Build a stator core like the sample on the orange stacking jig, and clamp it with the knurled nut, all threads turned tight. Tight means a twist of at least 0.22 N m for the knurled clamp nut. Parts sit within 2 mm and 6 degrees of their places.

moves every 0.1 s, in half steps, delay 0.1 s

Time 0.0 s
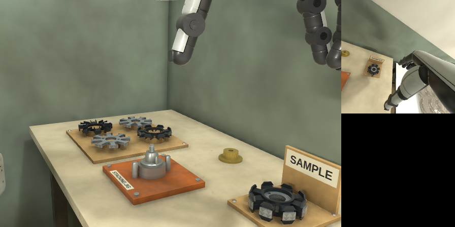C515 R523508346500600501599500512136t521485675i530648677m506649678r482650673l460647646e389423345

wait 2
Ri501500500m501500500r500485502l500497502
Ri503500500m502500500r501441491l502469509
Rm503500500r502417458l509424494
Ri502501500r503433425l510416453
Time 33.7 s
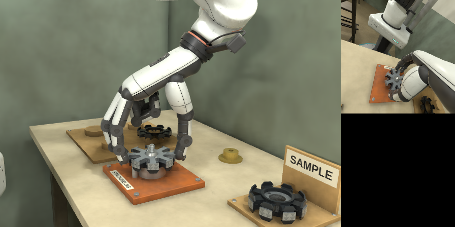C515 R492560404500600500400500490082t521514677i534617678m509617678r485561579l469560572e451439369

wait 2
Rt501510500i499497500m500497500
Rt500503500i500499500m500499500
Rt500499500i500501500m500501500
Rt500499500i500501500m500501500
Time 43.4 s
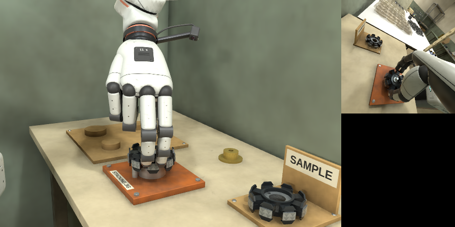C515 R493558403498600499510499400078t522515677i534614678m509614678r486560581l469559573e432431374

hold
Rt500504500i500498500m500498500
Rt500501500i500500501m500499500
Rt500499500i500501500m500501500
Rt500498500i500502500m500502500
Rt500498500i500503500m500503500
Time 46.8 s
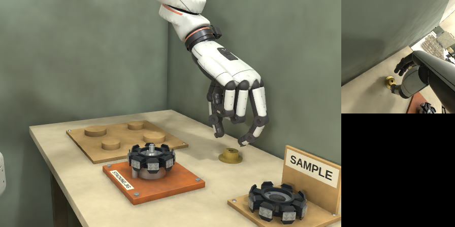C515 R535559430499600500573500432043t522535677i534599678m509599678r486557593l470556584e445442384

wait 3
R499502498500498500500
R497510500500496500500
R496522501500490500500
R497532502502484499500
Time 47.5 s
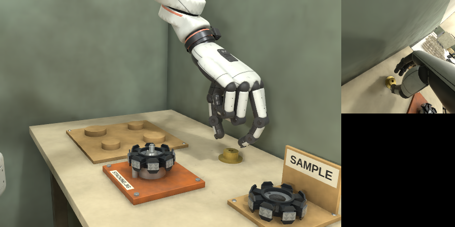C515 R535561430499600500575500434043t522535677i534599678m509599678r486557593l470556584e445443384

R497532500502488499500
R498526497t500503500i500498500m500498500
R499514498t500508500i500492500m500492500
R499504498t500503500i500496500m500497500
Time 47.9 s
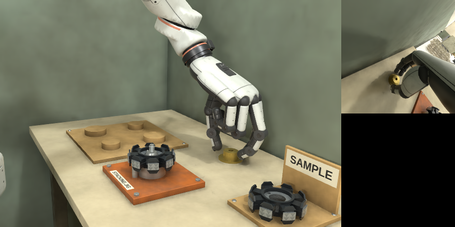C515 R534568430500600500579500439042t522535677i534598678m509599678r486557593l470556584e446443385

Rt500505499i500498500m500498500r500500499l501500499
Rt500501500i500498500m500498500r500500501l501500500
Rt500503500i500495500m500496500r500500501
Rt500503500i500495500m500496500
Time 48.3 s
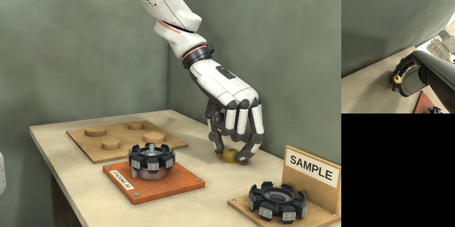C515 R534568430500600500579500439031t522541676i534593678m509593678r486557593l470556584e446444385

Rt500504500i500499500m500495500
Rt500505499i499497499m500498499r500500499l500500499
Rt500506498r500500496l500500497
Rt500509498i499495499m500496498l500500496
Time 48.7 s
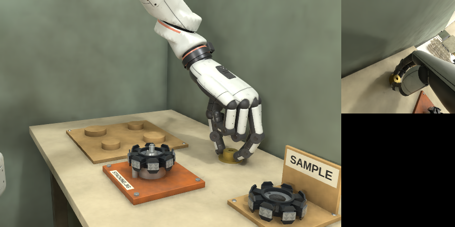C515 R534568430500600500579500439025t522543676i533589678m509591678r486557592l470556583e446444385

R499496498t500509498i500495499m500495499r500500496l501501496
R499490498t500510498m500494499r500500496l501501497
R498474497500498500500t501511497i499495499m499494498r500501496l500501497
R492456493500494500500t501512497i499494498m499493497r500501497l500501497
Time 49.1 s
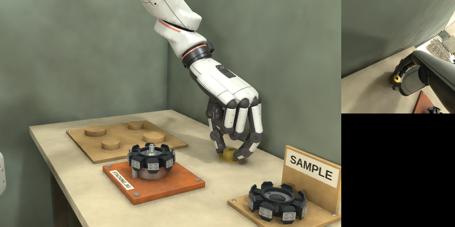C515 R534566430500600500580500439024t522544676i534588678m509590678r486557587l470557578e445443384

R474440482500486500500t501513497m500492497r500501497
R453432467500476500500t501514496i499493498r499501497l500501498
R432436456500470500500
R419450448500468500500t501516496m499491497r499501498l500501498
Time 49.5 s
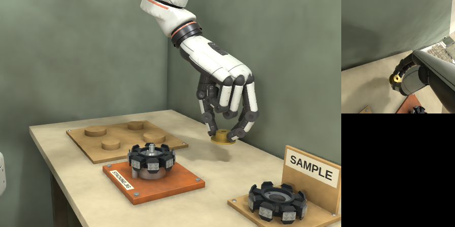C515 R525553424500600500588500453023t522545676i534588678m509590678r486558584l469558576e433431372

R413464443500466500500t501517495i499492498r500502498
R411472441500466503500
R409482441500468503500r500502498l501500498
R417490445500470503500
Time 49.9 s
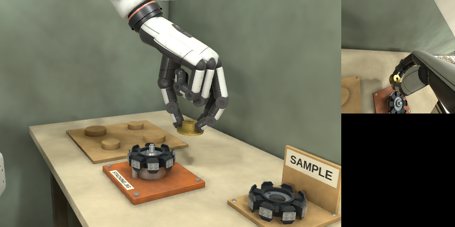C515 R506547412501600501597499478022t522545676i534587678m508590678r486560581l469559574e414423352

R428500454500476503500t500515496i498493498r500501498l500501499
R449506465500484503500
R469512478500492503500t500514496
R484512489500496503500m500492497
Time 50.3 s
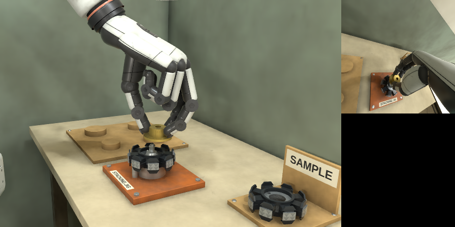C515 R494548404501600501600500491023t522545676i534587678m508589678r486561580l469560573e403422341

R495510496t500513496i499494498
R500504500l501500500
hold
Rt501515496i499493498
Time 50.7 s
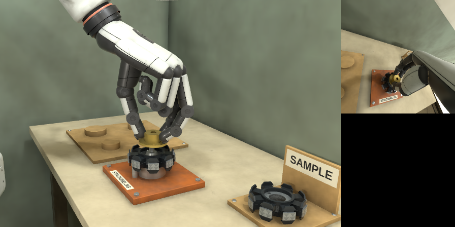C515 R493550404499600500600501492023t522544676i534587678m508589678r486561580l469560572e404422341

Rt501516495m500491496
Rt501517495
hold
Ri499492498
hold
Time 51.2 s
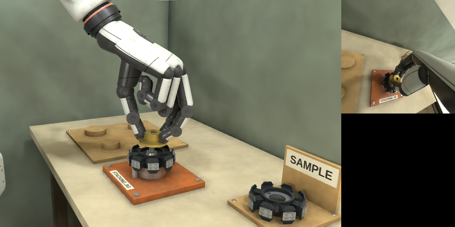C515 R493550404499600500600501492022t522545676i534587678m509589678r486561580l469560572e404422341

hold
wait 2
R500500497t501515496i498493498
hold
hold
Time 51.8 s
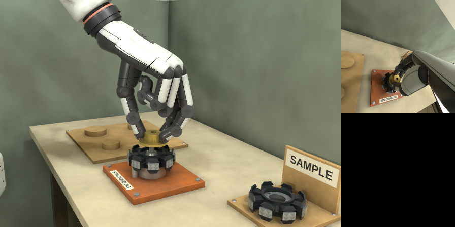C515 R493550404499600500600501492023t522544676i534587678m509589678r486561580l469560572e404422341

hold
hold
R497500500499500498500
R496506501500500497500
R494512502502500496500
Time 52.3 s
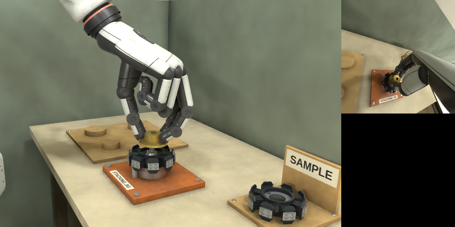C515 R493550404500600500600500492023t522544676i534587678m509589678r486561580l469560572e404422342

R497512500
R499508498
R500502497
hold
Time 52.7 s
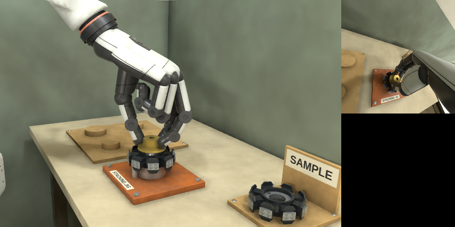C515 R492553404502600501600498492023t522544676i533587678m509589678r486561580l469560572e405422343

hold
R502500499500540503500t500513496i499495498m500493497
R504500499500580503500t500511498m500494498
R503500500500594503500t499510498i499496499m500495498
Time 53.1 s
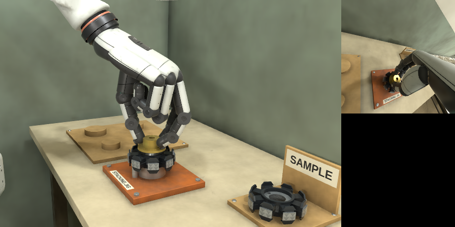C515 R493553404501600501593500463023t521543677i533587677m509589678r486561580l469560572e410422349

R502500499500598503500t500511497
R502500499498598501500t501511497
R500500497498598501500t501509498i500497499m500495498
R500500497500598503500t501508498i500498499
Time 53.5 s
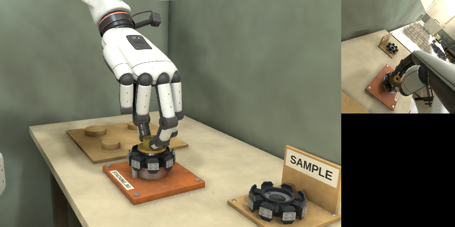C515 R493553404501600501544500410024t521544677i534587678m509590678r486561580l469560572e422426365

R500500497500600503500
R500500497500600503500
R499500496500600503500t501509498i499497499
R499500496501600502500t501510497i499496499m500494498
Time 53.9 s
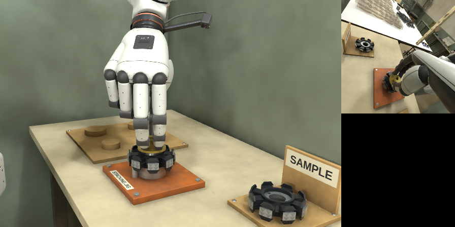C515 R493553404501600500479500402024t521544677i534587678m509590678r486561580l469560572e433432373

R498500497501598502500t501511497
R498500497501598502500
R498502497503596500500t501510498
R496502495503598500500t500504499i500499499m500498499
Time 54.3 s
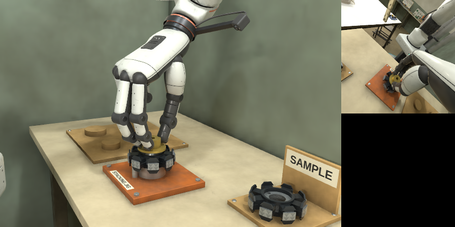C515 R493553404501600499418500443023t521544676i534587678m509590678r486561580l469560572e444437374

R495500496504592502500t500499500i500501500m500501500
R496500498504562502500t500499500i500502500m500502500
R498498497503524500500t500499500i500502500m500502500
Rt500498499i500503500m500503500
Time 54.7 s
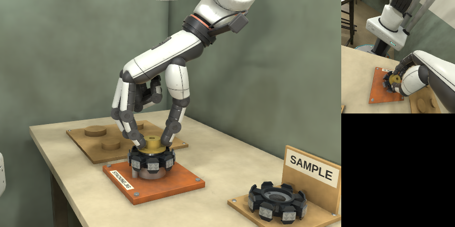C515 R493553403499600499400499494027t521541677i534588677m509591677r486561580l469560572e448437367

Rt500497499i500504500m500504500
Rt500497500m500503500
R499498498i500503500r500499502l500499502
R499498498502494499500r500500505l501497507
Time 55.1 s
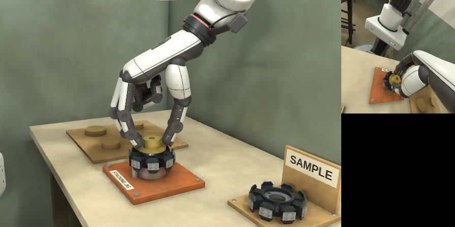C515 R493553404500600500400500495035t521538676i534593677m509595677r486561580l469559573e448436367

R499496498500460500500r500499506l500498505
R497494500500420500500r500499504l501497505
R500496503500400500500r500496506l501498504
R500496503499396498500r500497505l501498504
